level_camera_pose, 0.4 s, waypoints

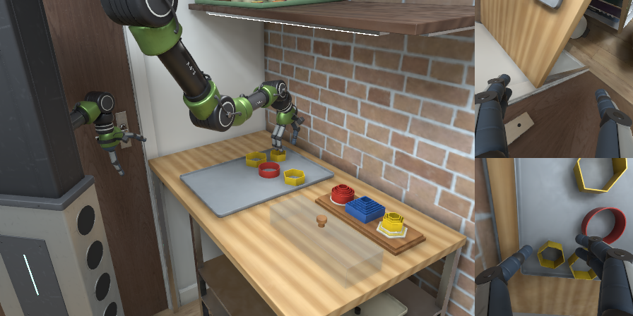R 162 596 1362, 0 100 -1, -74 -1 -67, 66, tips 0 -42 145, 12 41 147, -12 41 147. L -416 582 1289, 38 80 46, -42 60 -68, 126, tips 0 75 145, 12 -74 147, -12 -74 147. Base. Camera 682, -2 43 90, 100 4 0
R540649590500600499426499433066t500500500i500500500m500500500 L396646572538580546458560432126t500500500i500500500m500500500 B500500500

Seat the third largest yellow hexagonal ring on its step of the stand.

R534655602500600500433500426067
